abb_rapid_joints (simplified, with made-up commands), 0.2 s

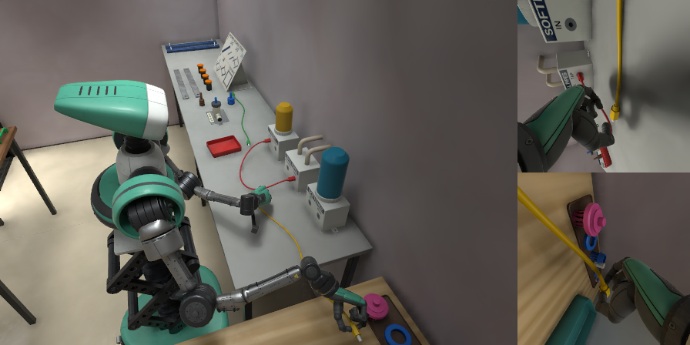R joints 17 40 9 93 -2 -69 -23, 508 -605 88, -10 -79 -61, 99 -5 -10, 6, tips 17 32 107, 18 61 109, 6 45 63, -10 43 56, -22 42 51. L joints 28 -10 -52 87 -50 -116 15, 429 38 34, -11 78 -61, -99 -9 7, 17, tips 17 -25 106, 17 -70 108, 6 -43 74, -10 -40 66, -21 -39 60. Torso joints 279. Base. Camera 120 -901 1015, 25 72 -64, 95 -33 0
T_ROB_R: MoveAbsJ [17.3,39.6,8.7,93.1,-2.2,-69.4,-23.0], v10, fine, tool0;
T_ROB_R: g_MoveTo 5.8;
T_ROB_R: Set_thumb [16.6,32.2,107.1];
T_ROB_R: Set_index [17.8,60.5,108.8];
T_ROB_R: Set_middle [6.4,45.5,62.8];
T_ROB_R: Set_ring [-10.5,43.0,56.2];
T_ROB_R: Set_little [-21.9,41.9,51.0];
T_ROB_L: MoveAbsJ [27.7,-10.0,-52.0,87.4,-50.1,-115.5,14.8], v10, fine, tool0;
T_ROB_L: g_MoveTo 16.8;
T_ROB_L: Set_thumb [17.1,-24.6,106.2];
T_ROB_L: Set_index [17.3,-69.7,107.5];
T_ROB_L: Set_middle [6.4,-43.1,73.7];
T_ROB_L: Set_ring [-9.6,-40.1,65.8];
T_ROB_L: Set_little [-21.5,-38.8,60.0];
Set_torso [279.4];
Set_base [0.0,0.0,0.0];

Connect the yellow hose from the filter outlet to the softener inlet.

T_ROB_R: MoveAbsJ [17.3,39.6,8.6,93.0,-2.2,-69.4,-23.0], v10, fine, tool0;
T_ROB_R: g_MoveTo 0.0;
T_ROB_R: Set_thumb [17.9,52.7,93.2];
T_ROB_R: Set_index [23.0,40.1,95.1];
T_ROB_R: Set_middle [6.4,45.5,62.7];
T_ROB_R: Set_ring [-10.7,43.3,56.1];
T_ROB_R: Set_little [-21.5,41.9,50.9];
T_ROB_L: MoveAbsJ [28.7,-8.8,-54.7,84.4,-48.2,-115.2,17.7], v80, fine, tool0;
T_ROB_L: g_MoveTo 17.2;
T_ROB_L: Set_thumb [17.0,-24.4,106.2];
T_ROB_L: Set_index [17.2,-70.6,107.9];
T_ROB_L: Set_middle [6.5,-43.2,73.8];
T_ROB_L: Set_ring [-9.7,-40.2,65.3];
T_ROB_L: Set_little [-21.3,-38.8,60.1];
Set_base [0.0,0.2,0.0];
